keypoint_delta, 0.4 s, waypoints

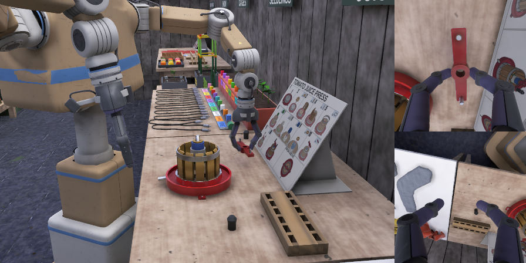R -145 277 705, 20 98 -7, -21 11 97, 56, tips 0 -37 146, 0 36 146. L 159 472 1257, 0 100 0, 98 0 20, 27, tips 0 22 146, 0 -21 146. Base. Camera 533, -1 31 95, 100 2 0

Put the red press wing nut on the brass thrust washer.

R500501498500499497498500506i500500500 L421398425486499492514499510t500486495i500520492 B500500500
